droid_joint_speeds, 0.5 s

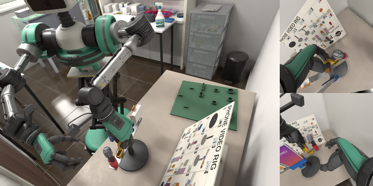R joints 83 8 -77 54 107 -40 23, 611 163 212, -31 70 -64, 92 40 -1, 72, tips 14 3 124, 24 90 126, 6 91 125, -10 40 66, -21 39 60. L joints -57 138 54 80 90 -83 97, 577 319 207, -15 -19 -97, -40 -89 23, 7, tips 15 -36 124, 23 -58 125, 6 -58 125, -10 -42 56, -22 -42 51. Torso joints 268. Base. Camera 869 475 721, -72 -14 -68, -7 99 -12

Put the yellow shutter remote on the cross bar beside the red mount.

[0.00, 0.00, 0.00, 0.00, 0.00, 0.00, 0.00, 0.25, 0.000, 0.000, 0.000, 0.000, 0.000, 0.000, 0.000, 0.000, 0.000, 0.000, 0.000, 0.000, 0.000, 0.000, 0.000, -0.07, 0.12, 0.01, -0.14, 0.05, -0.03, 0.11, 1.00, 0.000, 0.000, 0.000, 0.000, 0.000, 0.000, 0.000, 0.000, 0.000, 0.000, 0.000, 0.000, 0.000, 0.000, 0.000, 0.000, 0.000, 0.000, 0.000]
